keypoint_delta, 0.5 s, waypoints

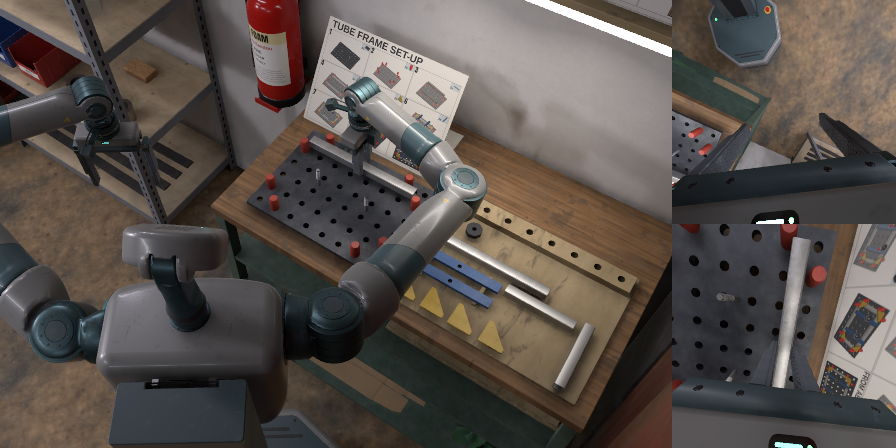R 37 1444 1173, 0 100 0, 57 0 82, 25. L -512 1272 1006, 0 100 0, -100 0 -2, 128. Base. Camera 1510, -2 82 56, 100 2 0

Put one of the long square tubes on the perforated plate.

R504513505513500520486501481 L500500500 B500500500
